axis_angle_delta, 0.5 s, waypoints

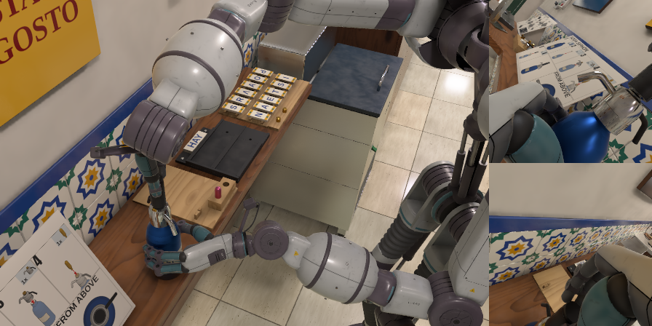R 742 76 303, 0 -1 -100, -3 -100 1, 30, tips 21 32 153, 34 82 154, 9 83 154. L 743 76 110, 75 -63 -20, -64 -77 -1, 69, tips 22 -13 153, 30 -101 155, 6 -103 155. Base. Camera 700 829 1021, -14 -73 -67, -99 16 3

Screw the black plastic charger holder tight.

right position: 0.1 -0.1 0.0; rotation: -0.01 0.01 1.00 26.5; gripper: 3.5; thumb: 0.1 -0.2 0.0; index: 0.0 0.3 0.0; middle: 0.0 0.2 0.0
left position: 0.0 0.0 0.0; rotation: -0.71 0.38 0.59 0.1; gripper: 5.4; thumb: 0.1 -2.5 -0.3; index: 0.0 1.6 -0.2; middle: 0.0 1.0 -0.1
base: 0.0 0.0 0.0
